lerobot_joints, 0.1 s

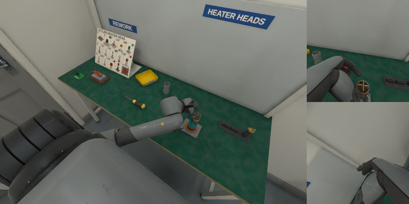R joints -21 44 36 129 -107 53 -93, 487 -316 438, 63 76 -20, 68 -65 -34, 96, tips 17 -13 122, 29 106 123, 6 107 125, -18 107 121. L joints 2 26 -36 118 2 -59 87, 530 64 164, 19 -62 -76, -91 -41 11, 30, tips 17 -14 124, 26 -78 125, 6 -44 75, -13 -40 66. Torso joints 768. Base. Head 35 52. Camera 112 42 716, 51 35 -79, 57 -82 0
{"right_j1.pos": -20.9, "right_j2.pos": 44.2, "right_j3.pos": 36.3, "right_j4.pos": 128.7, "right_j5.pos": -107.2, "right_j6.pos": 53.0, "right_j7.pos": -92.9, "right_grip.pos": 100, "right_thumb_x.pos": 16.8, "right_thumb_y.pos": -12.7, "right_thumb_z.pos": 121.9, "right_index_x.pos": 29.1, "right_index_y.pos": 106.0, "right_index_z.pos": 123.5, "right_middle_x.pos": 5.6, "right_middle_y.pos": 107.0, "right_middle_z.pos": 124.6, "right_ring_x.pos": -18.0, "right_ring_y.pos": 106.8, "right_ring_z.pos": 121.1, "left_j1.pos": 1.5, "left_j2.pos": 25.9, "left_j3.pos": -35.7, "left_j4.pos": 117.9, "left_j5.pos": 1.8, "left_j6.pos": -58.6, "left_j7.pos": 87.4, "left_grip.pos": 32, "left_thumb_x.pos": 16.9, "left_thumb_y.pos": -14.1, "left_thumb_z.pos": 123.7, "left_index_x.pos": 26.4, "left_index_y.pos": -78.0, "left_index_z.pos": 125.1, "left_middle_x.pos": 5.6, "left_middle_y.pos": -43.9, "left_middle_z.pos": 74.7, "left_ring_x.pos": -13.1, "left_ring_y.pos": -40.0, "left_ring_z.pos": 66.3, "t1.pos": 768.1, "forward.pos": 0.0, "left.pos": 0.0, "turn_left.pos": 0.0, "pan.pos": 34.6, "tilt.pos": 52.1}

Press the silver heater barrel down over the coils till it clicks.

{"right_j1.pos": -20.9, "right_j2.pos": 44.2, "right_j3.pos": 36.3, "right_j4.pos": 128.6, "right_j5.pos": -107.2, "right_j6.pos": 53.0, "right_j7.pos": -92.9, "right_grip.pos": 100, "right_thumb_x.pos": 16.8, "right_thumb_y.pos": -12.7, "right_thumb_z.pos": 121.9, "right_index_x.pos": 29.1, "right_index_y.pos": 105.9, "right_index_z.pos": 123.5, "right_middle_x.pos": 5.6, "right_middle_y.pos": 107.0, "right_middle_z.pos": 124.6, "right_ring_x.pos": -18.0, "right_ring_y.pos": 106.8, "right_ring_z.pos": 121.1, "left_j1.pos": 1.7, "left_j2.pos": 26.9, "left_j3.pos": -34.5, "left_j4.pos": 120.6, "left_j5.pos": 3.5, "left_j6.pos": -60.9, "left_j7.pos": 86.7, "left_grip.pos": 31, "left_thumb_x.pos": 17.0, "left_thumb_y.pos": -14.1, "left_thumb_z.pos": 123.7, "left_index_x.pos": 26.2, "left_index_y.pos": -77.3, "left_index_z.pos": 125.1, "left_middle_x.pos": 5.6, "left_middle_y.pos": -43.9, "left_middle_z.pos": 74.9, "left_ring_x.pos": -13.2, "left_ring_y.pos": -40.1, "left_ring_z.pos": 66.3, "t1.pos": 768.0, "forward.pos": 0.0, "left.pos": 0.0, "turn_left.pos": 0.0, "pan.pos": 34.5, "tilt.pos": 52.1}
